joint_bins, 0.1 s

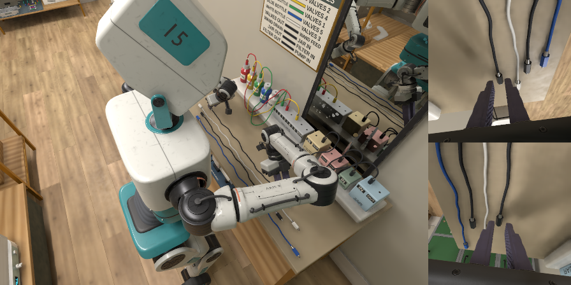R joints 91 19 -113 97 81 -102 -12, 427 -204 47, 0 -58 -82, 100 1 0, 20. L joints 86 52 -107 110 63 -103 -29, 417 385 47, 0 57 -82, -100 0 0, 20. Torso joints 331. Base. Camera -33 -473 942, 29 55 -78, 88 -48 -1

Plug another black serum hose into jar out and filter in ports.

126 129 126 128 126 130 128 41 126 129 127 125 126 131 127 41 128 128 128 128
